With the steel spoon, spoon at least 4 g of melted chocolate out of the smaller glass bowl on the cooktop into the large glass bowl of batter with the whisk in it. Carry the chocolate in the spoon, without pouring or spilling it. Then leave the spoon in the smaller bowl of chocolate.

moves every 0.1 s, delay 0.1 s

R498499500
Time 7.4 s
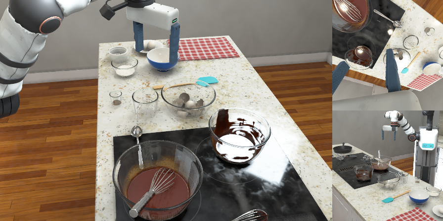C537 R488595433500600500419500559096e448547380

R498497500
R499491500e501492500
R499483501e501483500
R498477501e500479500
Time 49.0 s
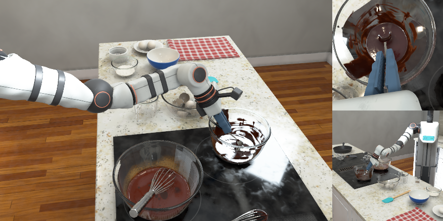C537 R552658427554583488488493401008e460613408

R501494499498499489500
R499491499498500488500
R498484499496501480500
R495475500495500471500
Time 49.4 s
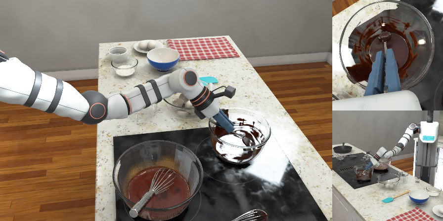C537 R555656426571569485487493401008e456620405

R490470501494500468500
R485470502494500469500
R485476503496500475500
R488482502497500482500
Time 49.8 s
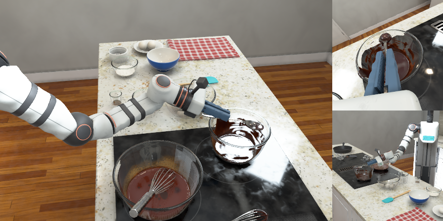C537 R550644427594530482484492402008e447631397

R492488501498500488500
R494493501498500493500
R496497500499500497500
R498498500
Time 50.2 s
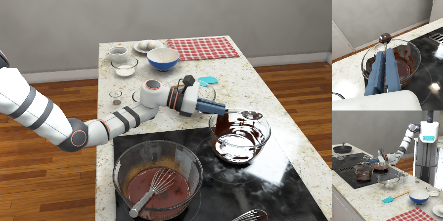C537 R547640427597515481482492402008e444634394

hold
hold
hold
hold
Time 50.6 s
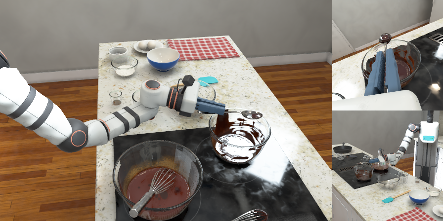C537 R547639427597515481482493402008e444634394

R498499499
hold
hold
hold
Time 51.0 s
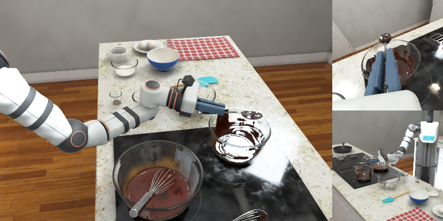C537 R547639427597515481482493402008e444634394

hold
hold
hold
hold
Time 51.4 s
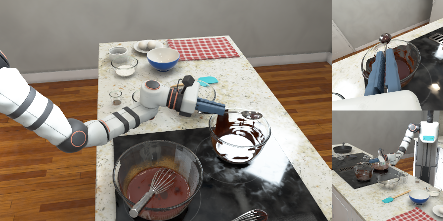C537 R547639427597515481482493402008e444634394

hold
hold
hold
hold
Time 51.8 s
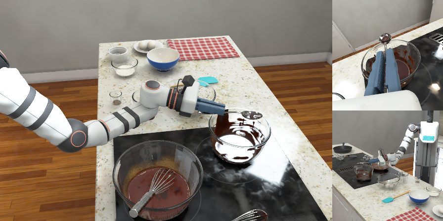C537 R547639427597515481482493402008e444634394

hold
R488497494500504499500
R475496488500508499500
R465494483499511499500
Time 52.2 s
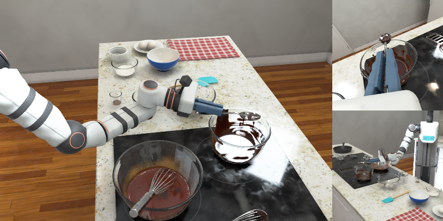C537 R544639425596514478479493403008e443635394

R458493479499515499500
R454494477499517499500
R453493476499517499500
R454493475499518499500
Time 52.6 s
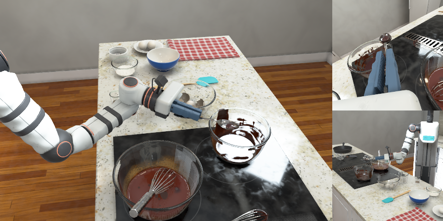C537 R526637416590513458459492409008e434640391

R454493474499519499500
R453493473499519499500
R455495473501518498500
R465499478511514495500
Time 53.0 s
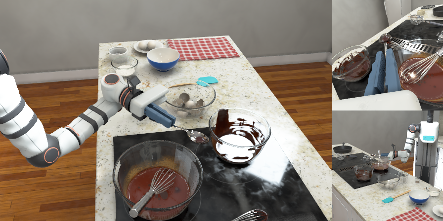C537 R506634404576512436437492423008e425643389

R477503484521510492500
R487506491526507490500
R495508495527505489500
R499509497528505489500
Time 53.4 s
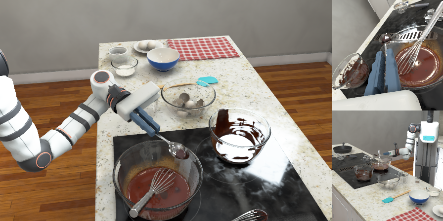C537 R497636398569526433428524435008e421644386

R499510498528506489500
R499510498528508489500
R499510498527509490500
R499509498525509491500
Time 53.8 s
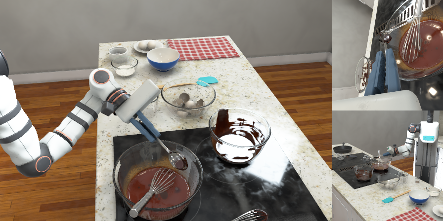C537 R498641397568543441429560462008e422644382

R500508498522509491500
R500507499517507493500
R500505499512505496500
R499502500506503498500
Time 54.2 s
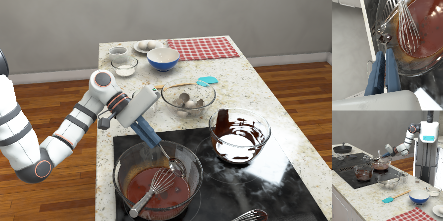C537 R498645396567553448434575491008e424643377

hold
hold
hold
hold
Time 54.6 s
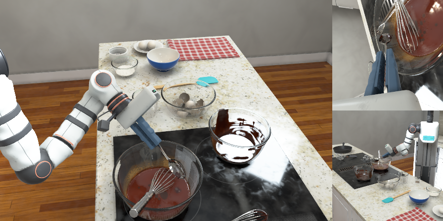C537 R498645395567554448435576495008e425642376

hold
hold
hold
hold
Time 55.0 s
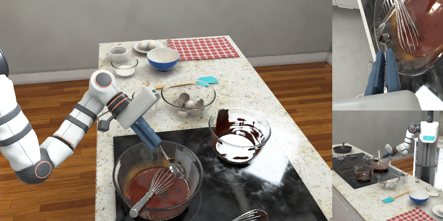C537 R498645395567554448435576495008e425642376

hold
hold
R500500502
hold
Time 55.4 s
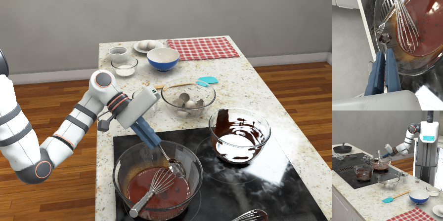C537 R498645395567554448435576495008e425642376

hold
hold
hold
hold
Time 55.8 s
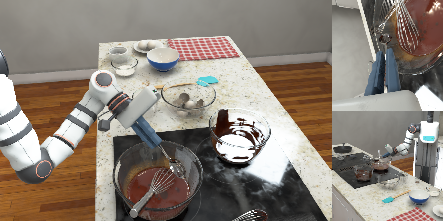C537 R498645396567554448435576495008e425642376

hold
hold
hold
hold
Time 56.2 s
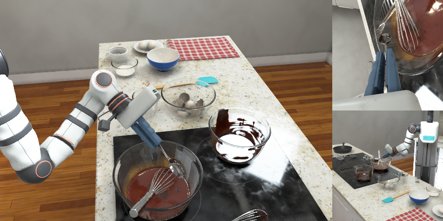C537 R498645396567554448435576495008e425642376

hold
hold
hold
hold
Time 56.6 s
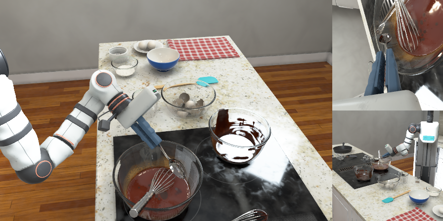C537 R498645396567554448435576495008e425642376

hold
hold
hold
hold
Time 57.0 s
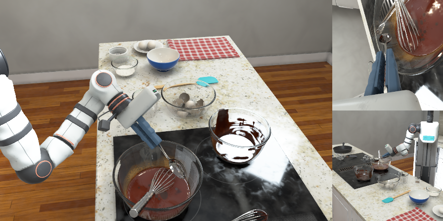C537 R498645396567554448435576495008e425642376

hold
hold
R498497501494498502500
R498494502488495504500
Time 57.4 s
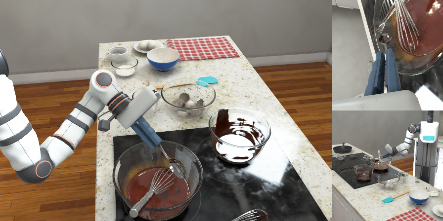C537 R498645396567553448434575493008e425642376

R498492503483492506500
R497490503478491507500
R498490503476491508500
R499490503476492509500
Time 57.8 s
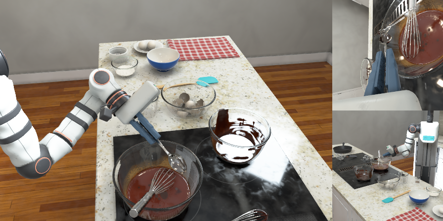C537 R497641397568544442430562464008e423644381

R499490503475494510500
R499490503475495510500
R499491503475495510500
R499491503475496510500
